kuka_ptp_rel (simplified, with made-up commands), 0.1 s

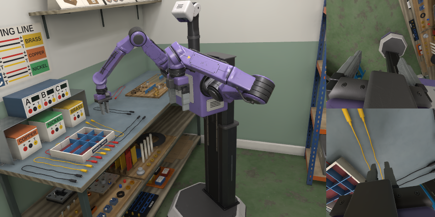R joints 145 -3 -21 106 34 -50 56, 479 -363 94, 1 0 -100, -96 -27 -1, 20. L joints 152 77 66 130 0 -142 111, 317 281 302, 0 0 -100, 0 -100 0, 94. Torso joints 712. Base. Camera 840 1213 714, -40 -84 -37, -88 46 -8

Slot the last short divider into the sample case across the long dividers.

R: PTP_REL {A1 1.00, A2 1.21, A3 -2.83, A4 2.00, A5 0.13, A6 0.96, A7 -1.09}
L: PTP_REL {A1 -0.01, A2 0.07, A3 0.00, A4 0.09, A5 -0.06, A6 0.03, A7 0.00}
